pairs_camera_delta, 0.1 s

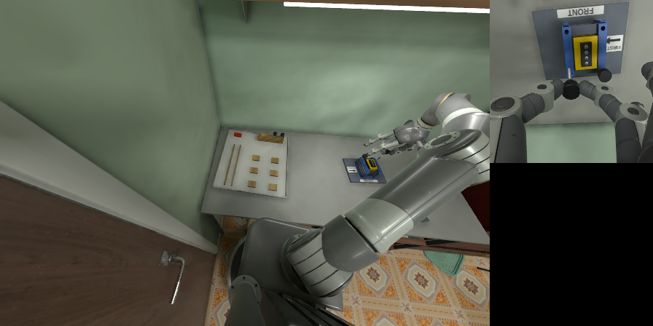R 725 -60 824, -3 53 85, -99 -16 6, 17, tips 0 -21 175, 30 95 175, 0 19 177, -30 95 175. Base. Camera 835, 0 -53 -85

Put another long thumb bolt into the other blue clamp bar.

position x=+0 y=-4 z=+4 rotation rx=+0.0 ry=-0.4 rz=+0.3 grip=-15 thumb thumb_x=+0 thumb_y=+21 thumb_z=-9 index index_x=+0 index_y=+0 index_z=+0 middle middle_x=+0 middle_y=-34 middle_z=-17 ring ring_x=+0 ring_y=+0 ring_z=+0 | base forward=+0 left=+0 turn_left=+0.0
